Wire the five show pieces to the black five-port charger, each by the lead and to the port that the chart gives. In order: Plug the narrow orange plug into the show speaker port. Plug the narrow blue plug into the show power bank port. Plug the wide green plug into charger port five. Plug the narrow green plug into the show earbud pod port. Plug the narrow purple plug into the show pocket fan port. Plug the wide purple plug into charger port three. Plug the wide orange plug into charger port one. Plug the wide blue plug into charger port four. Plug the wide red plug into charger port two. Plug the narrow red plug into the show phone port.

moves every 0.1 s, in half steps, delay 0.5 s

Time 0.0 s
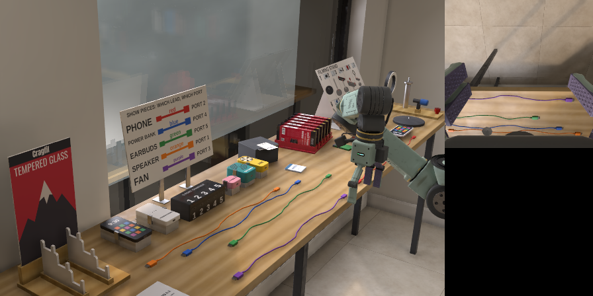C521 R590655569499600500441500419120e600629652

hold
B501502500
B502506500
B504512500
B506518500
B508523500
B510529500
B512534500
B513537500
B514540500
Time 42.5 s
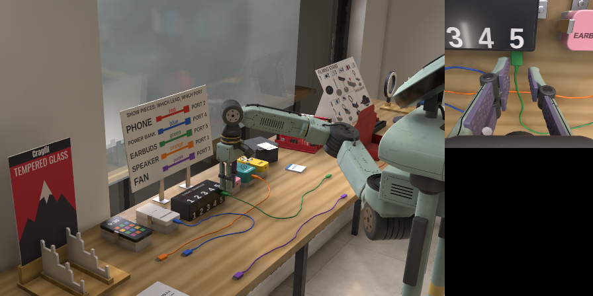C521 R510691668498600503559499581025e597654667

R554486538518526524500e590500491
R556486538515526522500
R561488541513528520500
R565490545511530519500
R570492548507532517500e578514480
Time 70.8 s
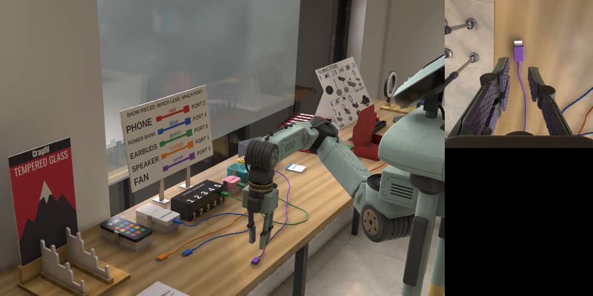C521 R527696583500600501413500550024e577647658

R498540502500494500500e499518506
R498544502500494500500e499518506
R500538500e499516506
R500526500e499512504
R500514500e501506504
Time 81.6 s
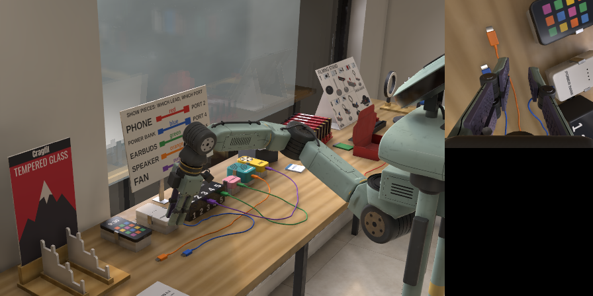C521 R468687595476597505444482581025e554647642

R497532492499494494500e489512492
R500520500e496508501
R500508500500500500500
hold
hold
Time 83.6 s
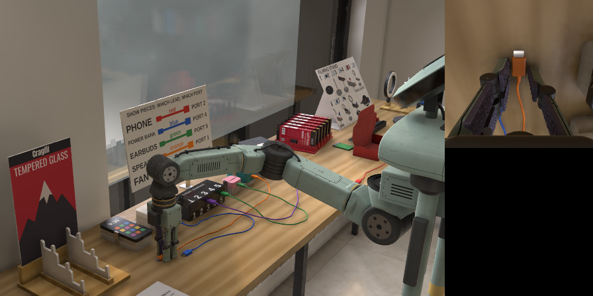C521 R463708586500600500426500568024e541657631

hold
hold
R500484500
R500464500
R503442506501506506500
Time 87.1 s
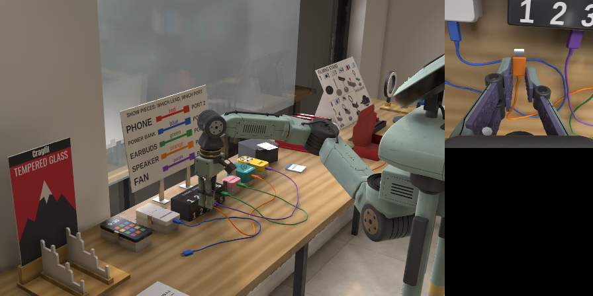C521 R492694634499600501556500583016e578649659

hold
hold
hold
hold
R493500505
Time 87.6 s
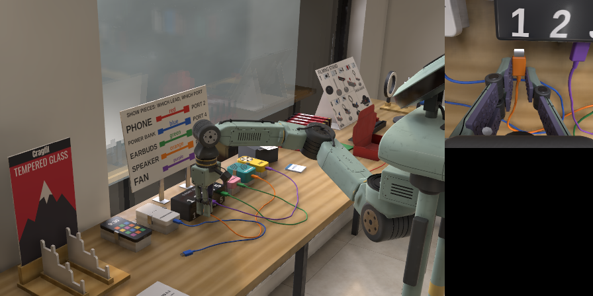C521 R491699635500600501558499582016e577652659

R485498510
R483500511
R487500510
R487500510
R487500510
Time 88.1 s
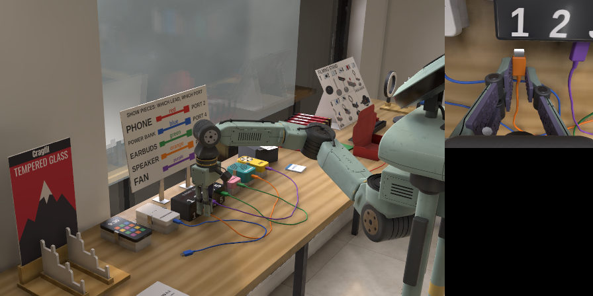C521 R490699636500600501558499582016e576652659

R486500512500500502500
R484500513
R486500512
R491500507
hold
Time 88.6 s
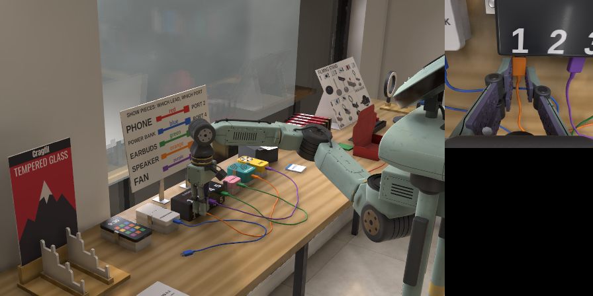C521 R488699638501600500557499582016e574653658

hold
R495500505
R496500503
R500500502
R502500500
hold
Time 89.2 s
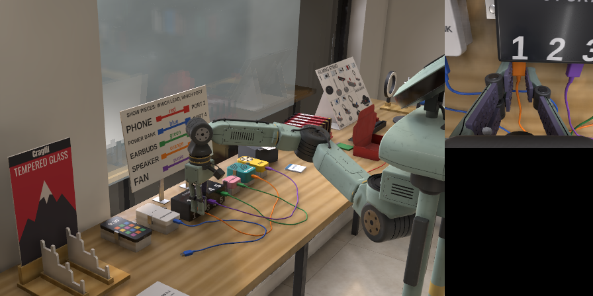C521 R486699639502600499557500582016e572653658

hold
R502500500500500500510
R502500500500500500509
hold
hold
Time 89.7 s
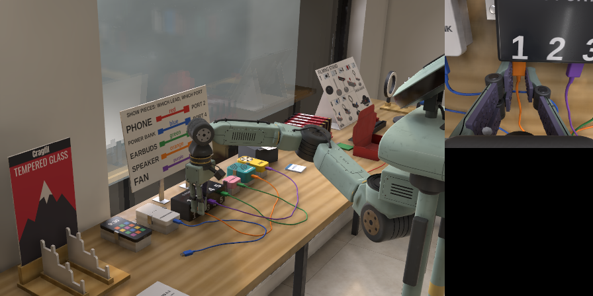C521 R486699638500600500557500582016e573653658

hold
hold
R502484500e501486496
R502466498e503478493
R503446491501496504500e505472493
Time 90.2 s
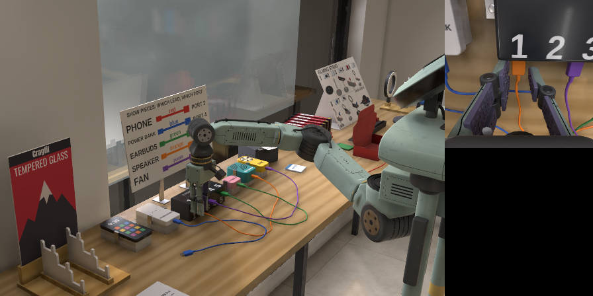C521 R487699638500600500557500582025e574653658

R502440484503492510500e509472495
R498454474506484515500e518478499
R495472466509476521500
R493480465512474525500
R493482465514474524500
R492484461513472520500
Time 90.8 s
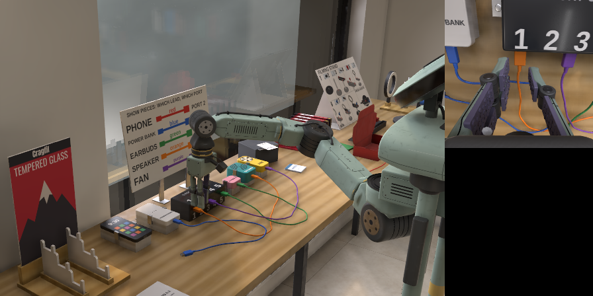C521 R487689637497600501555501583025e575648657

R493486455513468516500
R493490453512468512500
R493492451511466508500
R492496449509464505500
R492498449508464501500e469522495
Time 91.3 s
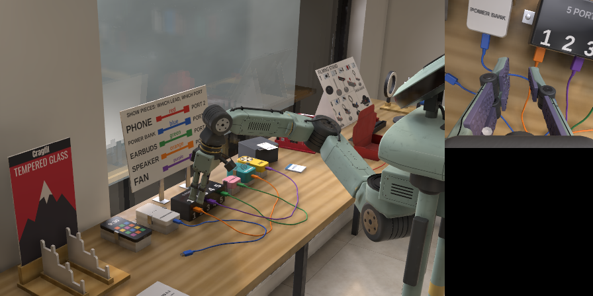C521 R485683627476597509534500594025e580645659

R494504448507464495500e460522490
R494508448507466491500
R495512450506466487500
R495516452506468483500
R495520454503468477500
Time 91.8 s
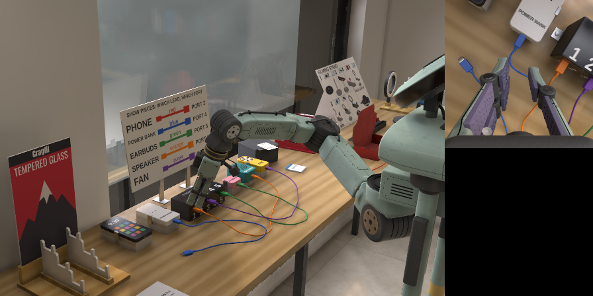C521 R484681614466594509503492600025e577647658

R496522458500472476500
R496526462500472474500e457494466
R497528464500474474500e458494464
R498530470499478478500e461504469
R500536476497484482500
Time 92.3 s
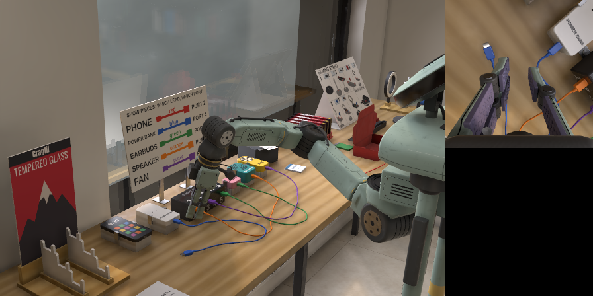C521 R482684601477597505472489595025e565649652

R500536486498490488500
R499532492
R500518498
hold
R500500500
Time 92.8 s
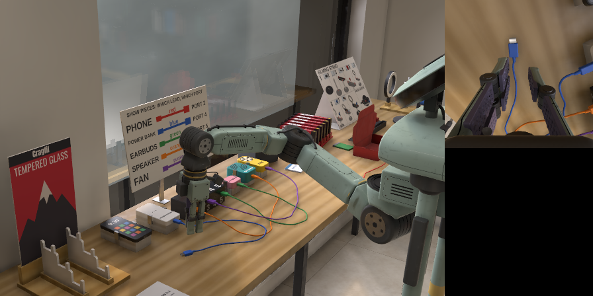C521 R482692593497600501451498587025e555650644

hold
R500502500
R500512502
R498526502
R498538502
R498544500498498500500
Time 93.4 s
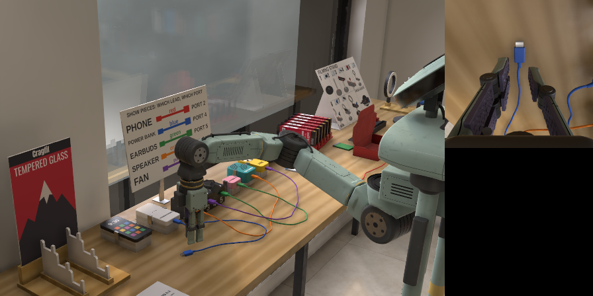C521 R482697592500600501449499586025e553653644

R498538500e501516506
R498530502
R500514500
hold
hold
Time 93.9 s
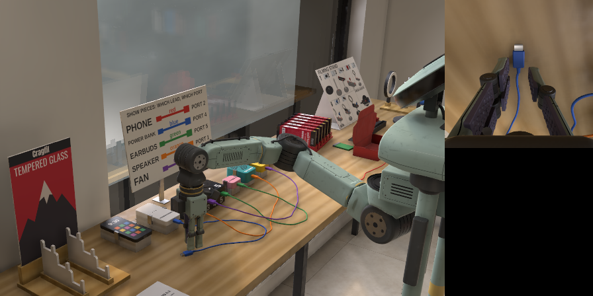C521 R481704592500600501449499586025e553657645

R500500500500500500475
hold
hold
hold
hold
hold
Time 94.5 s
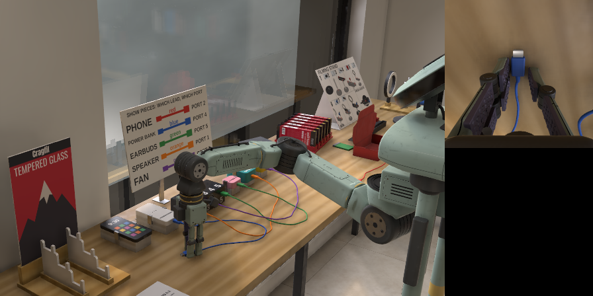C521 R481708592500600500449500586025e553659646

hold
hold
R500484500
R500466500
R503446506503504504500
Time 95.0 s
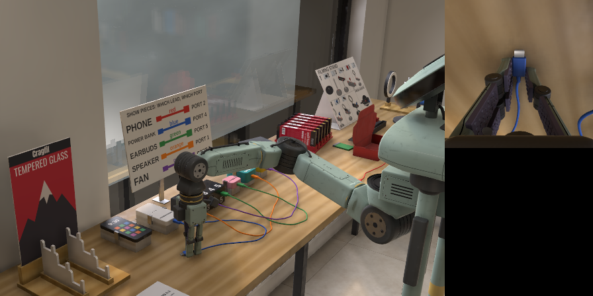C521 R481708592500600500449500586016e553659646

R506436513503508510500e523462507
R510442527503514520500e544462524
R513460534504518528500
R514470540505520532500
R516472540503520532500
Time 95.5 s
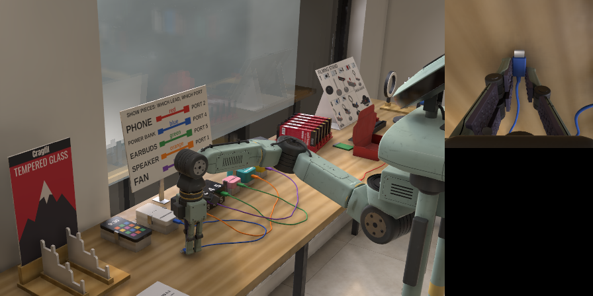C521 R481704592500600500449500586016e553657645

R516472542500520530500
R519474546500522530500
R522478549500524528500e571494532
R522480555498526525500e573496530
R525482561495530519500
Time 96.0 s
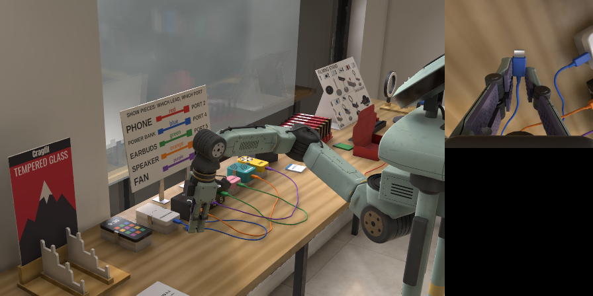C521 R484691600478597506463486592016e568649654

R528488567494532515500
R530494568493532509500
R533498572490534503500e557506516
R533502572488534498500e550504511
R530504568487532494500
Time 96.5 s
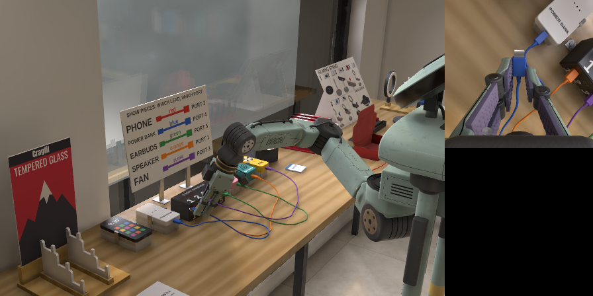C521 R489685612457590512486480597016e583648661

R530506562486530488500
R527508557483530484500
R525510549483526480500
R523512545482524476500
R522512541482522474500e490494498
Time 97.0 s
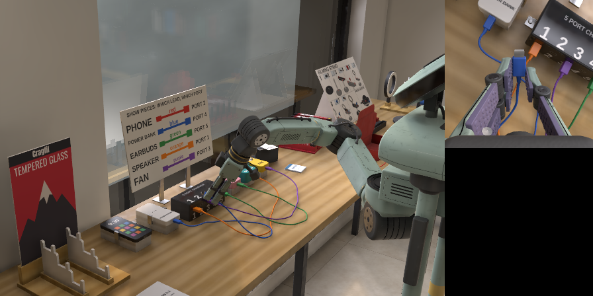C521 R498684632457588518519490598016e600651666

R520514539482520472500e485492496
R520514539484520472500
R518518538486520474500
R507532533491516479500
R496548527494510487500
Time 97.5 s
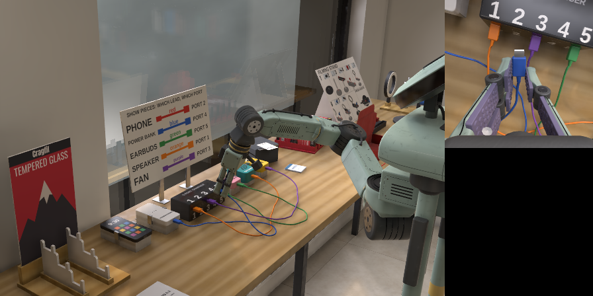C521 R504686644473595513540498592016e602653667

R491548520
R492536511500502498500
R494518503
R498506500
hold
